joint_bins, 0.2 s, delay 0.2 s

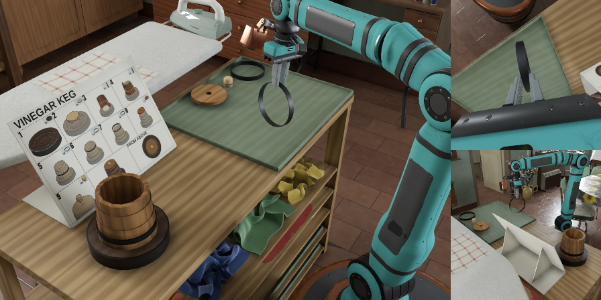R joints 22 -11 106 6 85 -8, 517 -160 202, 2 9 -100, 25 96 10, 16. Camera -172 965 938, 49 -63 -60, -79 -62 0

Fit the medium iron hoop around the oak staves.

121 125 133 157 128 131 0
